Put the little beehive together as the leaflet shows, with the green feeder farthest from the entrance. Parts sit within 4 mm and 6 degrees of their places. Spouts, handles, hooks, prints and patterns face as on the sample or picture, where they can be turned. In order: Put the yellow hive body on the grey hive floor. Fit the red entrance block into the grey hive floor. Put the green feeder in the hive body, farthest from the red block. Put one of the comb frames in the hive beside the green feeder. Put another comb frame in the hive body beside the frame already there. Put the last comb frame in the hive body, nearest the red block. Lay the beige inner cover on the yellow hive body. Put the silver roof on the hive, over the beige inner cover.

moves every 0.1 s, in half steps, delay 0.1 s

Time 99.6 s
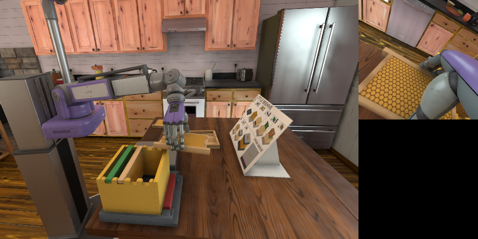C522 R503574392520598495476500403093t515487621i521606618m504606622r488608618l472597600e474530433

hold
B498498500
B491492500
B480483500
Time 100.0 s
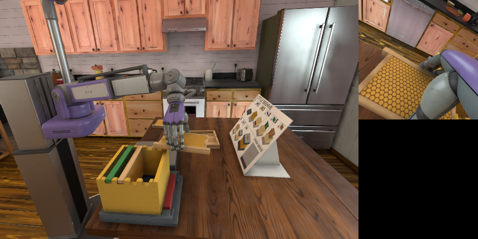C522 R503575392520598495476500403093t515487621i521606618m504606622r488608618l472597601e473530433

R493496496 B470474500
B463467500
B458462500
B455460500
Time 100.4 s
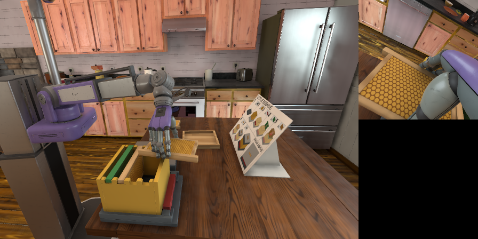C522 R490574378520598495476500403093t515487621i521606618m504606622r488608618l472597601e463530422

B454460500
B455461500
B461465500
Rt498513501i499488503r500496501l499499500 B468471500
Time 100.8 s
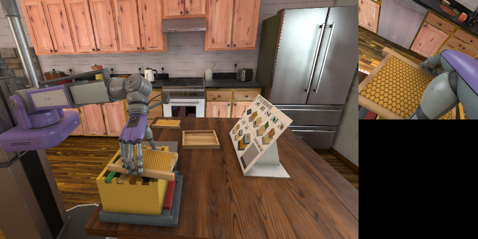C522 R473574359520598495476500403093t515487621i521606618m504606622r488608618l472597601e445530403

B475478500
B485487500
Rr500498501
hold
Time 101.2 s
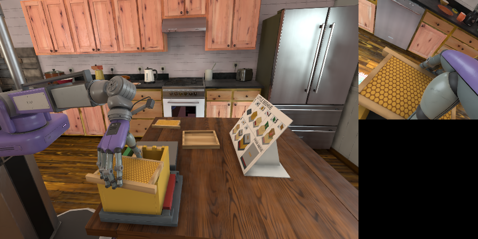C522 R464574350520598495476500403093t516487621i521606618m504606622r488608618l472597601e435530392

hold
Rt497512501r500496501
hold
hold
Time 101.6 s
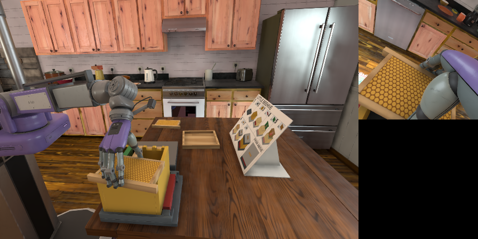C522 R465574351520598495476500403093t515487621i521606618m504606622r488608618l472596601e436530392

Rr500498501
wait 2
R487496513503500499500
R477494523504500500500r500496501
R475502522
R482514515503500499500
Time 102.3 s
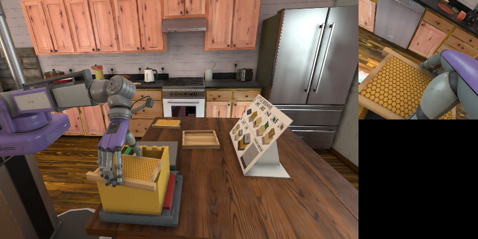C522 R463574353520598497476502403093t515487621i521606618m504606622r488608618l472596601e433529394

R490520505t496512501r500498501
R495518501
R498510499
Rr500496501
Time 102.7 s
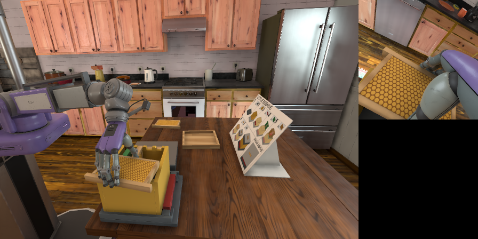C522 R461578355520598498476503403093t515487621i521606618m504606622r488608618l472596601e431532395

hold
hold
R499500502t497506501i500494502m501496501r500498501l500501500
R499504502t500501500i500501500m500501500r500501500l500499500
Rt500499500l500501500
